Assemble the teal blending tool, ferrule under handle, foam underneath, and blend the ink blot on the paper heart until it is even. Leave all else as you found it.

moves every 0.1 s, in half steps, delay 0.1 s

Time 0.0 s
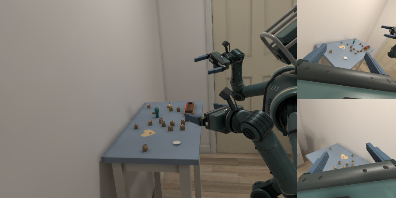C516 R562552562407510464464456582110e630609620 L537570444453507588588496548110e600631395

hold
R500496500 L500496500
R500486500e500486500 L500486500e500486500
R500472500e500472500 L500472500e500470500
R500458500e500458500 L500458500e500458500
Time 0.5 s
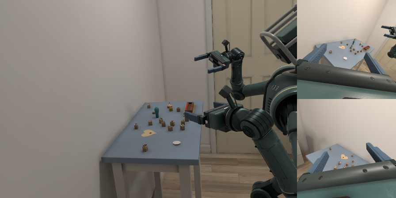C516 R562549562407510464464456582110e630605620 L537567444453507588588496547110e600628395

R500448500e496450501 L500448500e495450497
R500448500e496450501 L500448500e495450497
R500456500e498456500 L500454500e498456498
R500460500e500460500 L500460500e500460500
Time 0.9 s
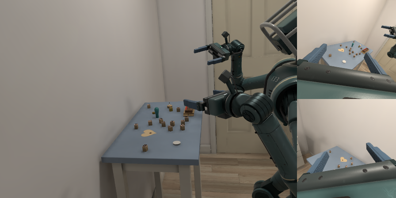C516 R562539562407510464463456582110e629595620 L537557444453507588588496547110e599618395

R500458500e500458500 L500460500e500460500
R500460500e502460500 L500462500e502462502
R500460500e500460500 L500460500e500460502
R500460500e502460500 L500460500e500460500
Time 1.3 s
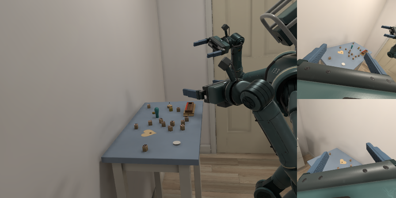C516 R562531562407510464463456582110e629589620 L537549444453507588588496548110e599611395

R500460500e500460500 L500460500e500460500
R500460500e500460500 L500460500e500460500
R500462500e500462500 L500460500e500460500
R500466500e502466500 L500466500e502464502
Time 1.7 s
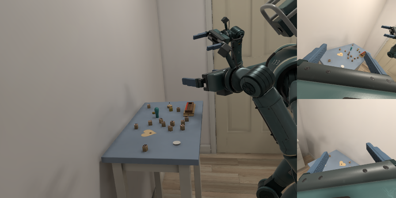C516 R562521562407510464464456582110e629578620 L537540444453507588588496547110e599601395

R500476500e506474499 L500476500e507472505
hold
hold
hold
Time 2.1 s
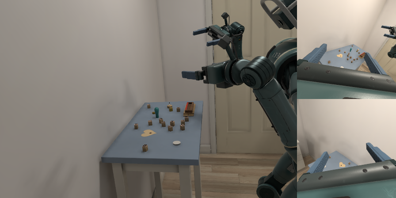C516 R562519562407510464463456582110e630575620 L538537444453507588588496548110e600597395

hold
hold
E497500
E481500
E456500
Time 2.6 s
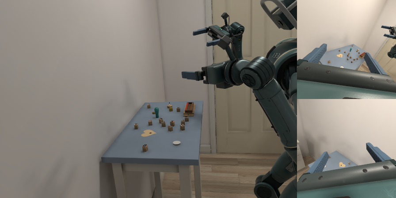C516 R562519562407510464464456582110e630575620 L537537444453507588588496548110e600597395

E438500
E439500
E459500
hold
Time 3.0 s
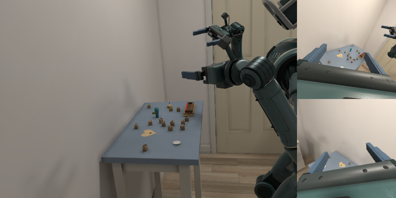C516 R562519562407510464464456582110e630575620 L537537444453507588588496548110e600597395

hold
hold
hold
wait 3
B501497500
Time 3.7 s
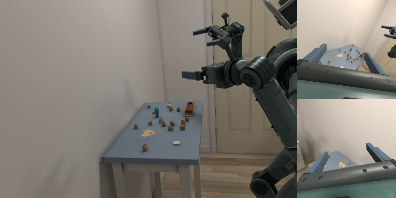C516 R562518562407510464464456582110e630575620 L537537444453507588588496548110e600597395

B503494500
R501500502 B504490500
B506486501
B507481501
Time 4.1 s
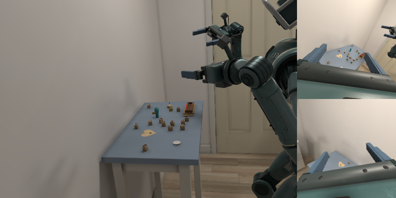C516 R562518566407510464463456582110e630575624 L538537448453507588588496548110e600597399

B509477501
B510474500
B511472501
B512470501
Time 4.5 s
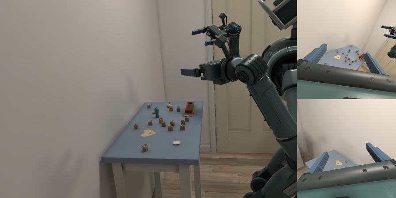C516 R563518575407510464463456582110e630575632 L538537458453507588588496548110e601597407

B513467501
B514465501
B515463501
B516461501
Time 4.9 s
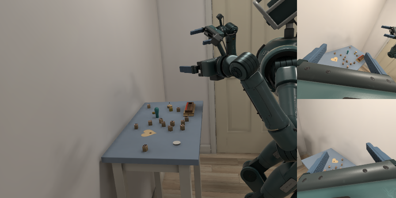C516 R563518592407510464463456582110e631575650 L539537474452507588588496548110e602597426

B516460501
B516460501
B516461501
B515461501
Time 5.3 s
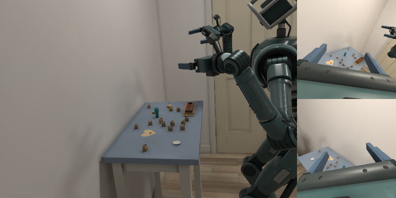C516 R564518610408510463463456582110e631575669 L540536492452507587587496548110e603597444

B515462501
B515463501
B514465501
B513466501
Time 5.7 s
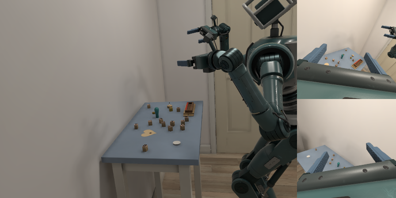C516 R564519627408510463463456582110e631575685 L541537509452507587587496549110e604597461

B512468501
B512471501
B511475501
B509478501
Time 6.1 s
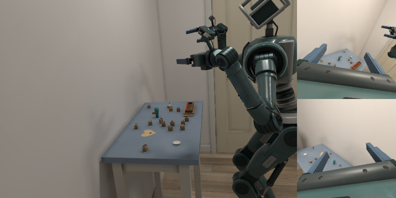C516 R564518640408510463462456582110e631575699 L541536522451507587587496549110e605597474

B507481501
B506485500
B505489500
B503493500
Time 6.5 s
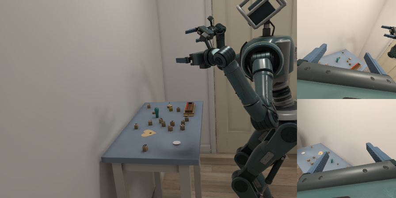C516 R565518647408510463462456582110e631575706 L542536529451507587587496549110e605597481

hold
hold
hold
hold
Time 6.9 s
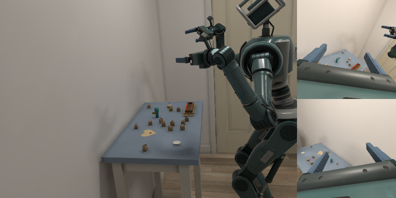C516 R565518648408510463462456582110e631575707 L542537530451507587587496549110e605597482

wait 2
L498502501
L494506502501500497500
L490512507501500493500e493504505
L483518512502500488500e489504509
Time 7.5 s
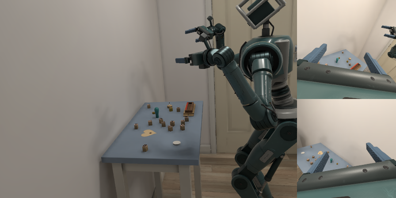C516 R565518648408510463462456582110e631575707 L541537530451507587587495549110e605598482

L479524518500500485500e485506511
L473530523501500482500e482506514
L469536529501500478500e479510518
L465542535500500474500e476510519
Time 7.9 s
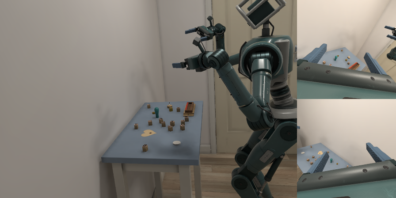C516 R565518648408510463462456582110e631575707 L537542533453511587586486549110e602599484

L464548542499500472500e473510523
L462552549498500470500e470510526
L463556555495500469500e466508528
L464558563493498468500e463506531
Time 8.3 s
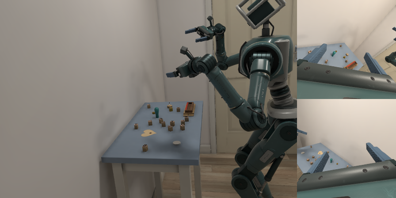C516 R565518648408510463462456582110e631575707 L528553544457522587581467548110e594601491

L467560571490498467500e460504535
L470560576490498467500e459502535
L472562582486498467500e456500539
L476560585482496469500e454496540
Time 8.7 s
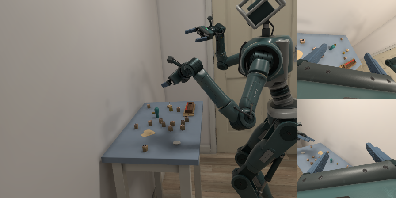C516 R565518648408510463462456582110e631575707 L522564557462536586572454551110e588602496

L483556586479494472500e455492541
L487554586478492475500e457490541
L490552583476492480500e457486541
L493550579475490482500
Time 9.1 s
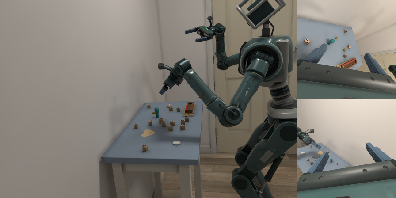C516 R565518648408510463462456582110e631575707 L517577578470557577558447562110e576599507

L493546575473488488500
L495540570471486493500e459474542
L496534561472484497500e461470536
L496530552474484500500e465470535
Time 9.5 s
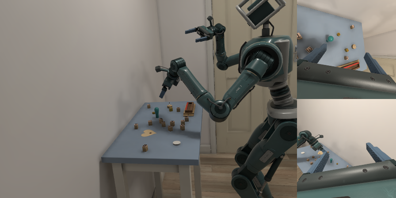C516 R565518648408510463462456582110e631575707 L516586592470571563549455575110e569596514

L496526545474484505500e468470536
L493520540475482508500e469468533
L493516534477482512500e472468532
L490512528480482513500e476468530
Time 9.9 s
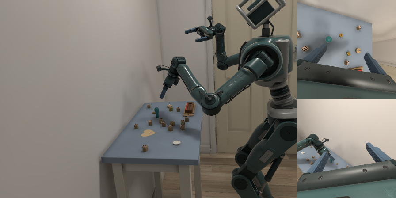C516 R565518648408510463462456582110e631575707 L515591603459581542539474588110e561588523

L490506522482484514500e479468527
L490502517483486516500e482472523
L490500513486488517500e485474520
L489498509489488516500e487476514
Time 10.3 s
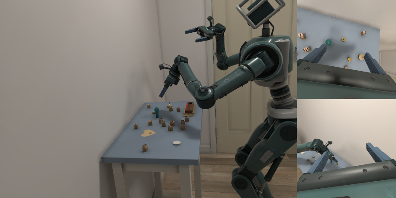C516 R565518648408510463462456582110e631575707 L513593608446581525530490595110e557581528

L490498507492490512500e488478514
L492496506494492511500e491484510
L495496504495494509500e494488507
L497498503496496506500
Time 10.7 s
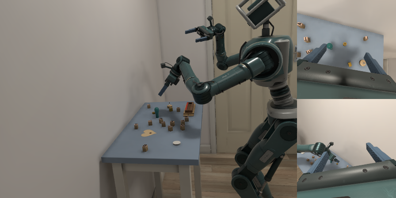C516 R565518648408510463462456582110e631575707 L511592610438576517524498597110e555578531

L498498501
hold
hold
hold
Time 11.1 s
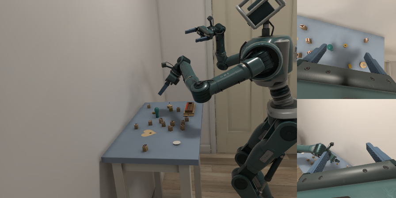C516 R565518648408510463462456582110e631575707 L511592610436575515523500597110e554577531

L492514501500500500460
L482532503501500502460
L472554506501502502460
L464566507
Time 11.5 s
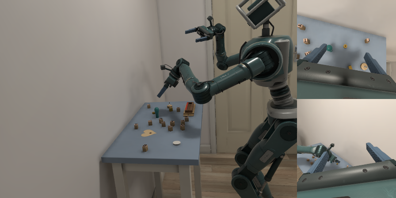C516 R565518648408510463462456582110e631575707 L508598611436575515523500597110e555579531

L460574509
L461570510500500500460
L471552508500500500460
L480534504500500500460
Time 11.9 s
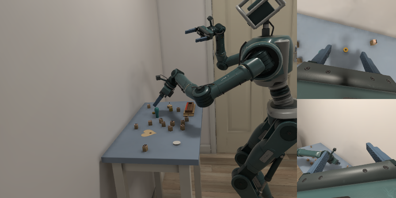C516 R565518648408510463462456582110e631575707 L500612613436575515523500597076e557584533

L492516501500500500468
L498506501
L500500500
hold
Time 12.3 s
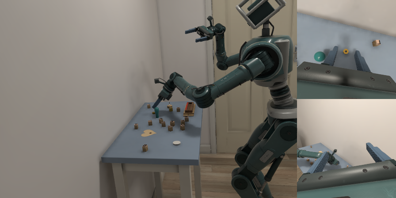C516 R565518648408510463462456582110e631575707 L499614613436575515523500597045e557584533

L500502500
L494518502
L490534507
L488538507
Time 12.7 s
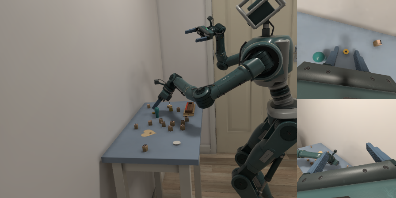C516 R565518648408510463462456582110e631575707 L498618613436575515523500597044e558586534

L487536506
L488528503
L490518502
hold
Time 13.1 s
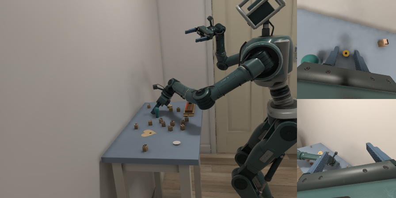C516 R565518648408510463462456582110e631575707 L495624614436575515523500597044e559587536

hold
L500500500
L500500500501500502460
L500500500501500502460
L500500500500500500460
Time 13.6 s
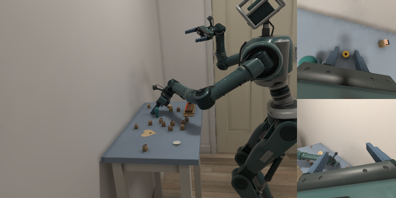C516 R565518648408510463462456582110e631575707 L495624614436575516523500597036e559588536

hold
L500500500
hold
hold
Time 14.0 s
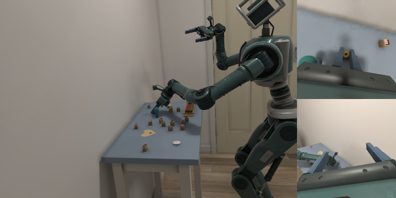C516 R565518648408510463462456582110e631575707 L495624614436575516523500597018e559587536

hold
L505482502
L512462508500502500500
L528446519500512500500
L545448529500522500500
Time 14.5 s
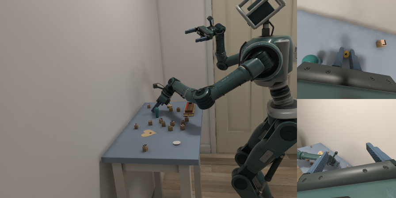C516 R565518648408510463462456582110e631575707 L497619615436575517525500597018e558586535

L552462534500532500500
L552478534499536498500
L554488533499538498500
L554490535500538500500
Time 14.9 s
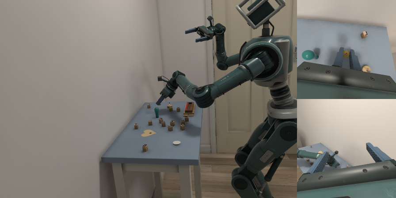C516 R565518648408510463462456582110e631575707 L508611622441575531546500589018e557584533

L554496533500538500500
L552502534499538498500
L551508532499538498500
L548512530500534500500
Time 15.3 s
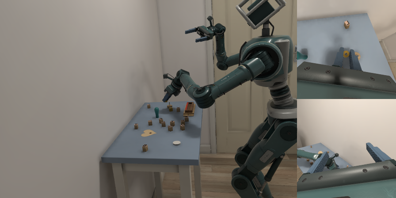C516 R565518648408510463462456582110e631575707 L518611628450575544566500575018e557584531

L537512521500526500500
L523510514500516500500
L511506506500508500500
hold
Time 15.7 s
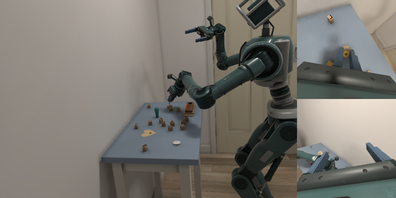C516 R565518648408510463462456582110e631575707 L525613633460575552579501561018e558585530

hold
hold
L496500502
L495502504
L493502509
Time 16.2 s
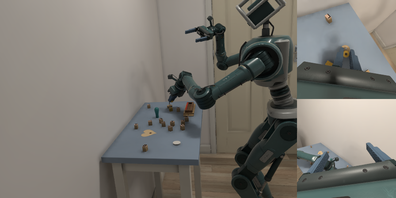C516 R565518648408510463462456582110e631575707 L526613633460575553580501560018e558585530

L493502509
L493500509
L492500508
L492500508
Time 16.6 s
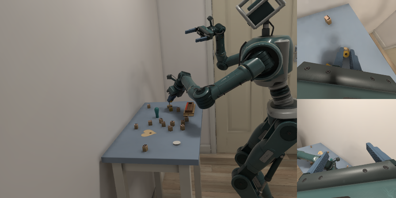C516 R565518648408510463462456582110e631575707 L524613635460575553580500560018e558585532

L492500508
L493500509
L494502507
L495504504
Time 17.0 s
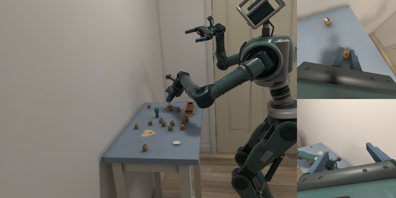C516 R565518648408510463462456582110e631575707 L523614637460575553580500560018e557585535

L499506503
L501506502
L500506500
L499508498
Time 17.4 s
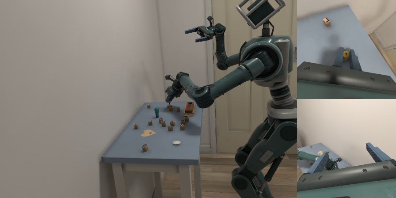C516 R565518648408510463462456582110e631575707 L522615638460575553580500560018e558585535

L499510498
L500512500
L500512500
L500512500
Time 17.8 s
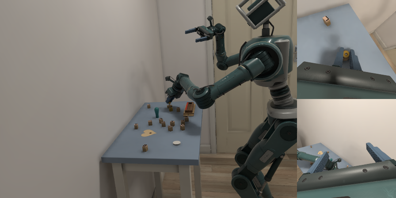C516 R565518648408510463462456582110e631575707 L522617638460575553580500560018e558586535

L500510500
L500508500
L500508500
L500506500
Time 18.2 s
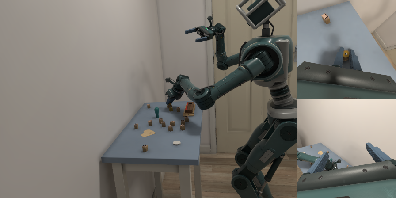C516 R565518648408510463462456582110e631575707 L522619638460575553580500560018e558587535

hold
hold
L500502500500500500522
hold
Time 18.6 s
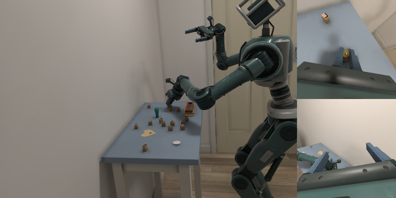C516 R565518648408510463462456582110e631575707 L522619638460575553580500560018e559587535

hold
hold
hold
hold
R496510500499498498460 L502490495
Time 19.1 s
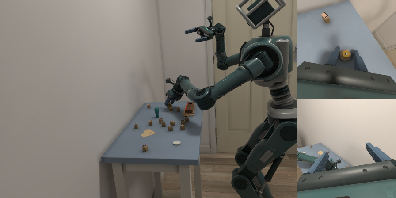C516 R565518648408510463462456582110e631575707 L522620638460575553580500560040e559587535

R490526498498498496460 L505472487499498498500e491482489
R481552495496494491460 L497458468494484492510
R470576491494492487460 L481454445486462482500
R462592492494490485461 L465458428481446476500
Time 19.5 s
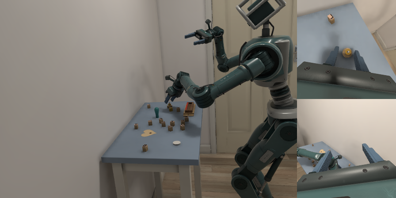C516 R561528647410514459457461581080e634582705 L521612631459580544572499570050e556583533

R459598491493490483500 L459466424479440472500
R459602491493490483500 L459470424479436467500
R461604491495488483500 L459470426483436466500
R461602491495488483500 L462474427489438465500
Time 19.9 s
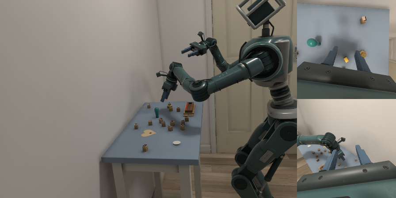C516 R552549645416523451446470579050e639592702 L513606615466593514534498594050e553575538

R459602491495490483500 L462482427493436464500
R460602489497490482500 L464496431495438463500
R461602491497492482500 L465504434498440466500
R461600491497492482500 L472510445501450471500
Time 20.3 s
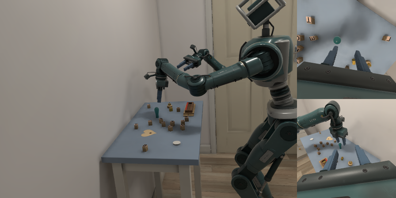C516 R544571644423531444438481576050e641598698 L505604601489599500490499599050e552571541

R461604491497492482500 L478510459502462480500
R461600491497490484500e487520471 L487508480502480488500
R461602491497492482500 L494504492500492496500
R463598490498492481500
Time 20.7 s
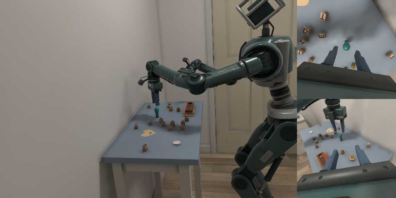C516 R536590642430538439432490572050e639601694 L502606595500600500472500596050e552569541

R464594492499492483500
R469578494499494487500
R479556496498496490500
R488532498499498494500
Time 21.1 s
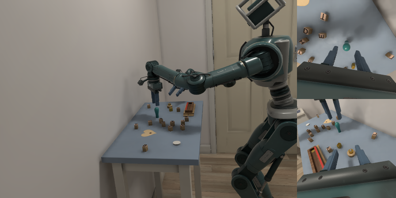C516 R529609641438544435427500569050e634603687 L502606595500600500472500596050e552569541

hold
hold
R500498500
hold
R495508498 L500510500
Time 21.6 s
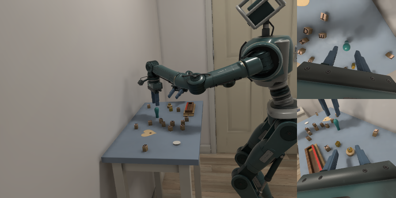C516 R528611641439545435427500569050e633603687 L502606595500600500472500596050e552569541

R488522492 L501528502
R480534489 L501542502
R477542486 L501546502
R478540485 L500538500
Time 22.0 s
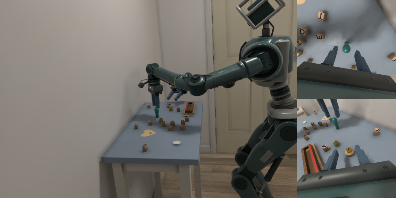C516 R525616639439545435427500569050e631604683 L502612595500600500472500596050e552572541

R483534486 L500528500
R489524490 L500516500
R492516492
R496510495
